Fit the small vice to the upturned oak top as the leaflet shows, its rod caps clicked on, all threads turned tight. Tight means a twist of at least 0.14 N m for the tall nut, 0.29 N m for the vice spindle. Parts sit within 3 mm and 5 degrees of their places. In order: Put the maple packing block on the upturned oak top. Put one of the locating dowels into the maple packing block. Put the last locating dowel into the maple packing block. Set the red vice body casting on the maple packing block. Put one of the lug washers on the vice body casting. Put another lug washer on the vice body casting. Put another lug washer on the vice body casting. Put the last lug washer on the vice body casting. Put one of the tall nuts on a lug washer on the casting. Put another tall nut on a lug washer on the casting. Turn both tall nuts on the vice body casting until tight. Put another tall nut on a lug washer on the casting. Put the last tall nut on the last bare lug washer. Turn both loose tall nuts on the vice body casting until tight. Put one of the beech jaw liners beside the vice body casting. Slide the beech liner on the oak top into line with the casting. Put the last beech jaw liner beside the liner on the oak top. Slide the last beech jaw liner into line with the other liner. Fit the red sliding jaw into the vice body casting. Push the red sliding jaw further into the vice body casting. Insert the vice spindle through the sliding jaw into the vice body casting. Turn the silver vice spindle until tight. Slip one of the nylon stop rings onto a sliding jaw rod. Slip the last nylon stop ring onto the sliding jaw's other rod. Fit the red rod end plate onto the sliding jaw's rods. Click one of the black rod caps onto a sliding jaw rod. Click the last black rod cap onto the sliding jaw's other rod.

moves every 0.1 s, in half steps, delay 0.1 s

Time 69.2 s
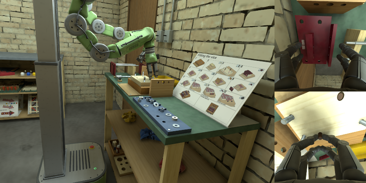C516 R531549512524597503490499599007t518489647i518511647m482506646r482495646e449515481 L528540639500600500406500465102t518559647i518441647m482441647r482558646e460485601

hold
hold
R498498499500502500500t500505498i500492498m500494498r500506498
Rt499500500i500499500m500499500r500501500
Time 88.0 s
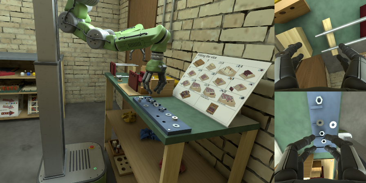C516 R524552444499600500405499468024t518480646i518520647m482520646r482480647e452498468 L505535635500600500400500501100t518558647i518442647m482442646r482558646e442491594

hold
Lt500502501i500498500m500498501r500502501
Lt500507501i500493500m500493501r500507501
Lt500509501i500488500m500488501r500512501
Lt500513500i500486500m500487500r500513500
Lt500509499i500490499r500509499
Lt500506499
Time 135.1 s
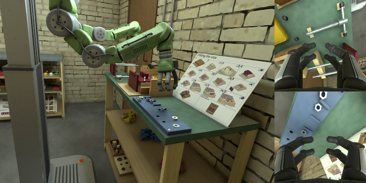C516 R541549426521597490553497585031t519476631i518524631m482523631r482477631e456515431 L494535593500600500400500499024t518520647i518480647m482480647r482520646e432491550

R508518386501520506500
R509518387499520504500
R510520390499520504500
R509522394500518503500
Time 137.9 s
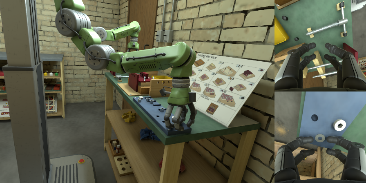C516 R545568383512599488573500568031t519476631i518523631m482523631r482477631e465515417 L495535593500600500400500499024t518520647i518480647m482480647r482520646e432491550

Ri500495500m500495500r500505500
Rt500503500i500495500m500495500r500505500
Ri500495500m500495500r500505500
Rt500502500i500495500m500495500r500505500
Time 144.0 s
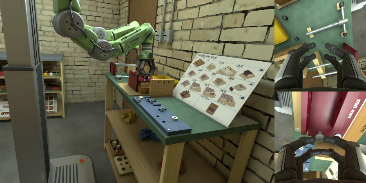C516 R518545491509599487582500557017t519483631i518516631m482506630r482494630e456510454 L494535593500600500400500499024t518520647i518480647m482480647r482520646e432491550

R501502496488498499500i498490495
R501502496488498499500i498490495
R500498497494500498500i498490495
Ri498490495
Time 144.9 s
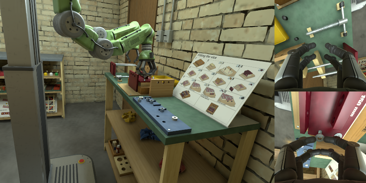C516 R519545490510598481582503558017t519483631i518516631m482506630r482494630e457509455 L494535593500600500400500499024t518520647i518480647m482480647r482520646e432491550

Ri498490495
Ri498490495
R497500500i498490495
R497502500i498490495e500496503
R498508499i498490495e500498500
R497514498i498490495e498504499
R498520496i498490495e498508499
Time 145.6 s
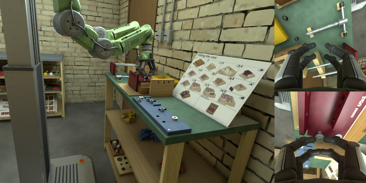C516 R519547491510598480582503558017t519483631i518516631m482506630r482494630e456509455 L494535593500600500400500499024t518520647i518480647m482480647r482520646e432491550

R498520499i498490495e498508499
R498520499i498490495e497506498
R497516498501500498500i498490495e497506498
Ri498490495e498502499
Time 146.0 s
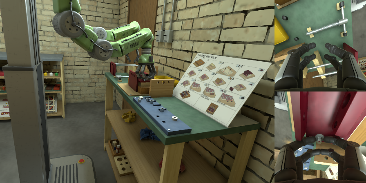C516 R519551491510598481582503558017t519483631i518516631m482506630r482494630e456510455 L494535593500600500400500499024t518520647i518480647m482480647r482520646e432491550

Ri498490495
Ri498491495
Ri498491495
Rt500503498i499495498m500496498r500504498
R500498497500502500500t500499500i500499500m500499500r500501500
Ri500501500m500501500r500499500
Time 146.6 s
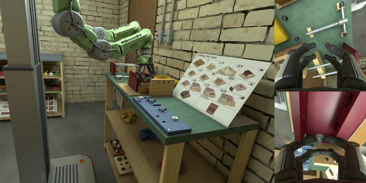C516 R519552491511598481582502557017t519483631i518516631m482506630r482494630e455510454 L494535593500600500400500499024t518520647i518480647m482480647r482520646e432491550

R498498499500500500500t500498500i500502500m500502500r500498500
Rt500497500i500503500m500502499r500498499
Rt500494500i500508500m500512500r500487500
R500492497t500492501i500510500m500515500r500484500
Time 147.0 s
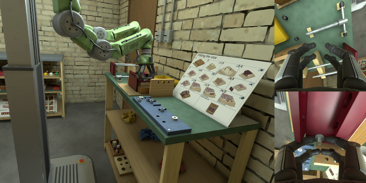C516 R519552491511598481582502557021t519480631i518518631m482508630r482492630e455510454 L494535593500600500400500499024t518520647i518480647m482480647r482520646e432491550

R500478497t500496500i500507499
R500464497t500500499i500502499m500508500
R498452499i500499500
R498452499
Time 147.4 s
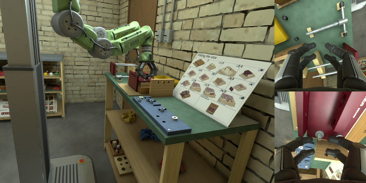C516 R519545491511598481582502557033t519476631i518525630m482523630r482477631e456507455 L494535593500600500400500499024t518520647i518480647m482480647r482520646e432491550

R497460498
R497474498
R498488499
hold
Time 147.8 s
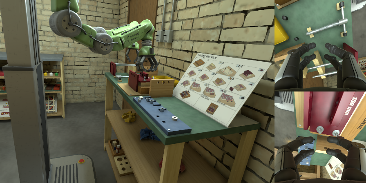C516 R519539491511598481582502557031t519477630i518524631m482523630r482476631e456503455 L494535593500600500400500499024t518520647i518480647m482480647r482520646e432491550

hold
hold
Rt500498502i500502502m500502502r500498502
Rt500489511i500512511m500513511r500488511
Rt499470517i500530517m500531517r500469517
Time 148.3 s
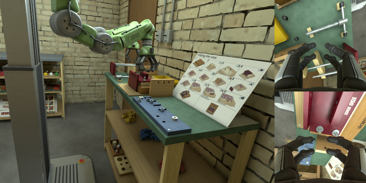C516 R519539491511598481582502557034t519475631i518525632m482524631r482475632e456503455 L494535593500600500400500499024t518520647i518480647m482480647r482520646e432491550

Rt499459514i500538514m500539514r500461514
Rt499462505i500534506m500534506r500466506
Ri500522500m500520501r500479500
Rt500490499i500513499m500513499r500488499
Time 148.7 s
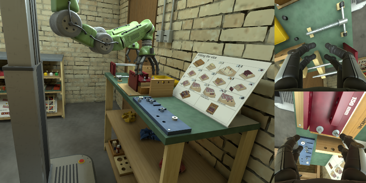C516 R519539491511598481582502557123t518429647i518568648m482568647r482432648e456503455 L494535593500600500400500499024t518520647i518480647m482480647r482520646e432491550

Ri500506499
Rm500503499
hold
R499498494t500509500i500495500m500494500r500505500
R500498490t500512500i500489500m500489500r500511500
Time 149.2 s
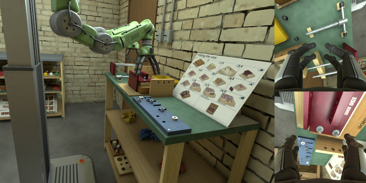C516 R519539491511598481582502557126t518426647i518574647m482574647r482426647e456503455 L494535593500600500400500499024t518520647i518480647m482480647r482520646e432491550

R499496484500498500500i500489500m500488500r500511500
R499496482t500508499i500490499m500489499r500510499
R500496477500496497500t500506499i500490499m500489499r500510499
R500496473t500505500i500490500m500489500r500510500
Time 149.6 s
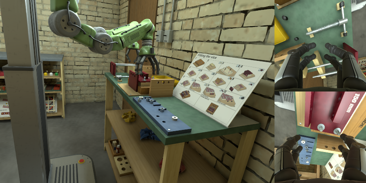C516 R519539488511598481581502558107t518439647i518562647m482561647r482438647e456503454 L494535593500600500400500499024t518520647i518480647m482480647r482520646e432491550

R504494468501496498500t500505500i500489500m500487500r500511500
R505496464501496498500t500506500i500488500m500487500r500512500
R504496461501494498500t500508500i500489500m500488500r500511500
R502496457498494499500t500508500i500488500m500488500r500512500
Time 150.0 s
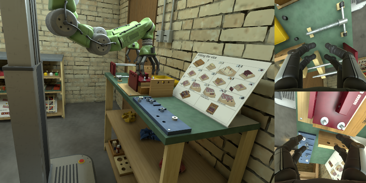C516 R520538482513597482580501560087t518446647i518549647m482546646r482451647e454504450 L494535593500600500400500499024t518520647i518480647m482480647r482520646e432491550

R502494457498494499500t500508500i500488500m500488500r500512500
R502494457500494497500t500508500i500488500m500488500r500512500
R502498457500494497500t500509500i500488500m500488500r500512500
R502498457t500510500i500488500m500488500r500512500
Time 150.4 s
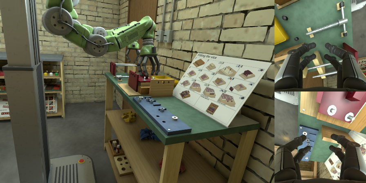C516 R521537473516597482576499565061t518457647i518534647m482531646r482466647e450506445 L494535593500600500400500499024t518520647i518480647m482480647r482520646e432491550

R502500457498496499500t500512500i500488500m500495500r500512500
R502502457500494497500t500512500i500494500m500495500r500506500
R503504460501492498500t500512500i500495500m500497500r500505500
R501504461498492499500t500506500m500499500
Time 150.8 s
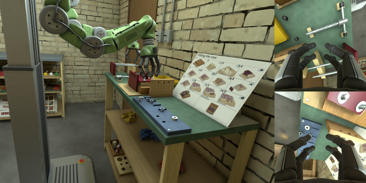C516 R522538464518597483574498568035t518471647i518522647m482523646r482478647e448508441 L494535593500600500400500499024t518520647i518480647m482480647r482520646e432491550

R500508463498494499500t500506498i500488496m500489497r500512496
R501514466498494499500t500502500i500499500m500499500r500501500
R501518466498492499500t500503499i500497499m500497499r500504499
R499522467500492500500t500509498i500491497m500490497r500510497
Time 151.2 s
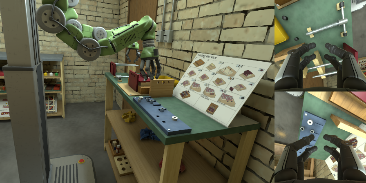C516 R522540456519597484570498571022t518478646i518516645m482517645r482484645e445511438 L494535593500600500400500499024t518520647i518480647m482480647r482520646e432491550

R498526469500492500500t500502501i500503501m500502501r500497501
R498526473497492500500t500503500i500497499m500496499r500503499
R498524476497494500500t500497502i500508503m500508503r500491503
R498524479500494500500i500505501m500505501r500494501
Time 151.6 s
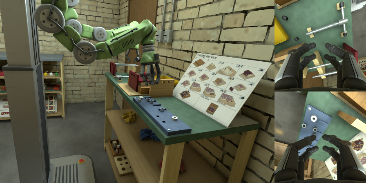C516 R522545450519597484566500575017t518482646i518515645m482515645r482486645e442514436 L494535593500600500400500499024t518520647i518480647m482480647r482520646e432491550

R499524482500494500500
R498522486
R497520488500498500500
R498520489500496500500
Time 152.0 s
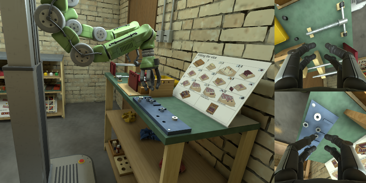C516 R522550447520597484563500577023t518480647i518519646m482520646r482480646e441516435 L494535593500600500400500499024t518520647i518480647m482480647r482520646e432491550

R499518492
R498516493
R498514493
R498512496
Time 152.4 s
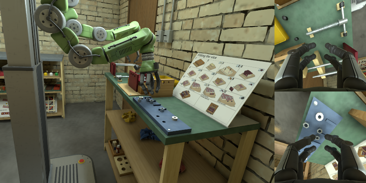C516 R522554446520597485562500579024t518480647i518520646m482520646r482480646e439517434 L494535593500600500400500499024t518520647i518480647m482480647r482520646e432491550

R500510497498498499500
R498506499
R498504499
hold
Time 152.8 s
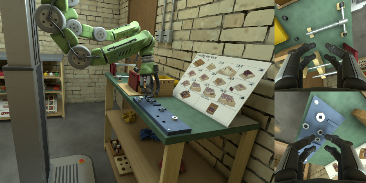C516 R522556445520597484561500579024t518480647i518520646m482520646r482480646e439518434 L494535593500600500400500499024t518520647i518480647m482480647r482520646e432491550

hold
hold
R497514500
R497530500500502500500
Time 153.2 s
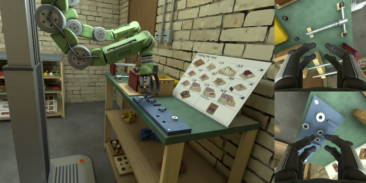C516 R522558445520597484561500579024t518480647i518520646m482520646r482480646e438518434 L494535593500600500400500499024t518520647i518480647m482480647r482520646e432491550

R500532500
R500524500
hold
hold
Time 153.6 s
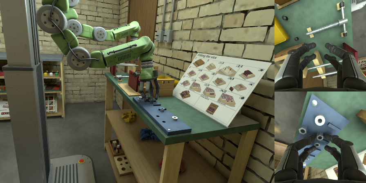C516 R523563445520597484562500578024t518480647i518520646m482520646r482480646e438520434 L494535593500600500400500499024t518520647i518480647m482480647r482520646e432491550

R496502499
Rr500500501
R498502499r500500501
hold
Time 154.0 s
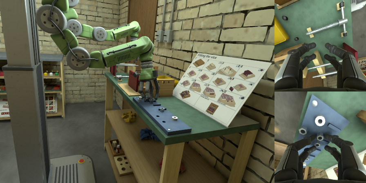C516 R522563445520597484562500579024t518480647i518520646m482520646r482480646e438520434 L494535593500600500400500499024t518520647i518480647m482480647r482520646e433491550

R498502499502500501500t500503500i500498501m500498501r500502501
Rt500506499i500496500m500496500r500504500
Rt500506500i500495500m500495500r500505500
Rt500505500i500494500m500494500r500505500
Rt500505500i500495500m500495500r500505500
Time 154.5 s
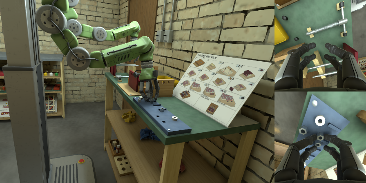C516 R522563445520597484562500579015t518485647i518517647m482516647r482483646e438520434 L494535593500600500400500499024t518520647i518480647m482480647r482520646e433491550

Rt500499500i500500499m500495500
Ri500500499m500495500r500504500
Rm500495500r500504500
Rm500495500
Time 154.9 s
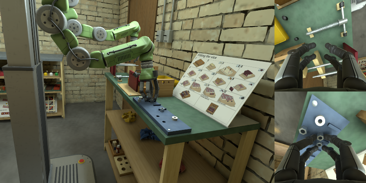C516 R522563445520597484562500578016t518484647i518516647m482510647r482487646e438520434 L494535593500600500400500499024t518520647i518480647m482480647r482520646e433491550

Rm500495500r500504501
Rm500495500r500505500
Rm500499500
Rm500500499r500506499
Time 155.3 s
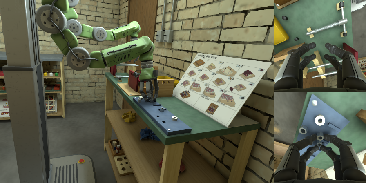C516 R522563445520597484562500578016t518484647i518516647m482507647r482488647e438520434 L494535593500600500400500499024t518520647i518480647m482480647r482520646e433491550

Rr500506499
Rr500506499
Rr500506500
Rt500503499i500497499m500498499r500504498
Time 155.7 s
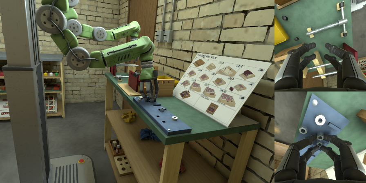C516 R522563445520597484562500578016t518484647i518516647m482507646r482490647e438520434 L494535593500600500400500499024t518520647i518480647m482480647r482520646e433491550

Rt500507498i500491497m500491497r500510496
Rt500511495i500485494m500486493r500516492
Rt500512495i500483493m500484492r500517492
hold
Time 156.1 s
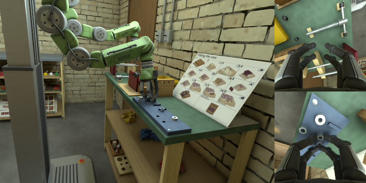C516 R523563445520597484562500578012t518487646i518515646m482504645r482492646e438520434 L495535593500600500400500499024t518520647i518480647m482480647r482520646e433491550

Rt500510496m500487493
hold
hold
R495486504
R493468510502496501500
